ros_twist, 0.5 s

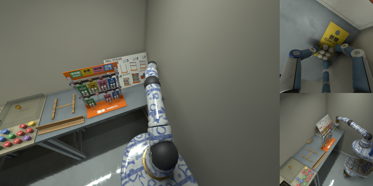R 655 -263 17, 0 -5 -100, -3 -100 5, 50, tips 0 -30 146, 31 16 146, -30 16 146. Base. Head -22 48. Camera 13 121 740, 62 -25 -74, -38 -93 0

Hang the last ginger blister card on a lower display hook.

twist: {linear: {x: -0.034, y: 0.096, z: 0.091}, angular: {x: 0.06, y: -0.30, z: -0.13}}
gripper: {position: 0.035}
thumb: {thumb_x: 0.000, thumb_y: 0.000, thumb_z: 0.000}
index: {index_x: 0.000, index_y: 0.000, index_z: 0.000}
middle: {middle_x: 0.000, middle_y: 0.000, middle_z: 0.000}
cmd_vel: {linear: {x: 0.000, y: 0.000}, angular: {z: 0.000}}
head: {pan: 0.00, tilt: 0.00}
